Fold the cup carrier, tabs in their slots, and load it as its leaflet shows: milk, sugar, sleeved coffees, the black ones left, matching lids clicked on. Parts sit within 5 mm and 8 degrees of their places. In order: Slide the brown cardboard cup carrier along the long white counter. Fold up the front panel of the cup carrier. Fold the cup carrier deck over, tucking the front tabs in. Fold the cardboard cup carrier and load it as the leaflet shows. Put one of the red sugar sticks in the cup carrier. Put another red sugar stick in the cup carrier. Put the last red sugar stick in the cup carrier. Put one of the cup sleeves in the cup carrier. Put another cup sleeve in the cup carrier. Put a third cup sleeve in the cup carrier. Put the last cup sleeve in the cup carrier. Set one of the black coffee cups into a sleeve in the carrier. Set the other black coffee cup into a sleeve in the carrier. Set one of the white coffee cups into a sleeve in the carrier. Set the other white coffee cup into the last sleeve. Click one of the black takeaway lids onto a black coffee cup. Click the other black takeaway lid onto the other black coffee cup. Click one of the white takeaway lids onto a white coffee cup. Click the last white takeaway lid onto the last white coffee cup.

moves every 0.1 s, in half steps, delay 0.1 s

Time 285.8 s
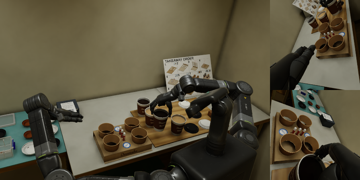C531 R550687508500600500403500523076t515502625i524593625m506592625r490542556l478542551e652652515 L438679451500600500448500415030t556396575i526357596m504347602r482355597l460377585e456668374

R419448489500502500500e415456501
R408460487
R403470486501502502500
R399478485501502502500
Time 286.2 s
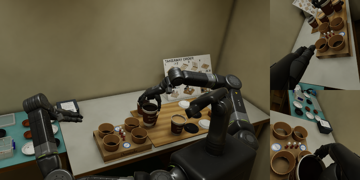C531 R533678506501600500403501524076t515502625i524593625m506592625r490542556l478542551e636644515 L438679451500600500448500415030t556396575i526357596m504347602r482355597l460377585e455668374

R400484487
R400488487501502502500e396488478
R400490487501502502500e400486470
R400490487
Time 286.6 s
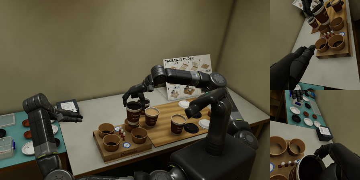C531 R512675503501600500403501525076t515502625i524593625m506592625r490542556l478542551e614641512 L438679451500600500448500415030t556396575i526357596m504347602r482355597l460377585e455668374

R400490487501502502500
R402498487
R407504489
R420512491
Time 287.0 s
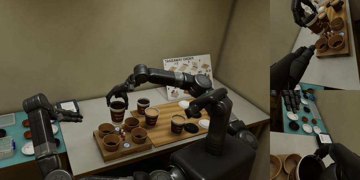C531 R491675500501600499403501526076t515502625i524593625m506592625r490542556l478542551e594641504 L438679451500600500448500415030t556396575i526357596m504347602r482355597l460377585e455668374

R436518493503502501500
R457522494
R475524496
R491520499e491508493
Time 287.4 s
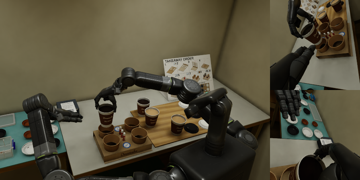C531 R478680499501600500404501527076t515502625i524593625m506592625r490542556l478542551e580645496 L438679451500600500448500415030t556396575i526357596m504347602r482355597l460377585e455668374

hold
hold
hold
hold
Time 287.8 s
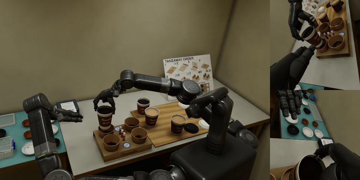C531 R477682499500600500404500527076t515502625i524593625m506592625r490542556l478542551e579646496 L438679451500600500447500415030t556396575i526357596m504347602r482355597l460377585e456667374

R506504498
R508516497
R508530497
R506540498
